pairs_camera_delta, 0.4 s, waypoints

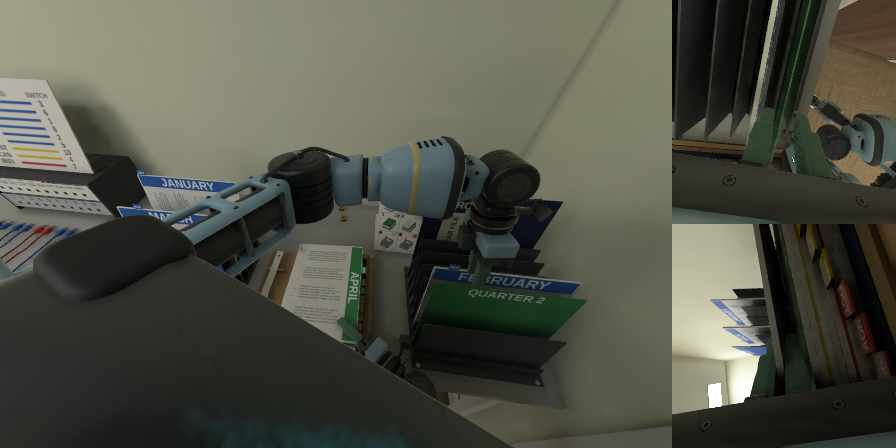R 17 253 603, -69 -46 55, 8 71 70, 5. L 282 101 480, 13 82 55, -13 57 -81, 21. Base. Head 30 45. Camera 680, 0 -71 -71

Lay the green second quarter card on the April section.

R: position x=+0 y=+0 z=-1 rotation rx=+0.4 ry=-0.1 rz=+0.1 grip=+15 | L: position x=+3 y=+20 z=+13
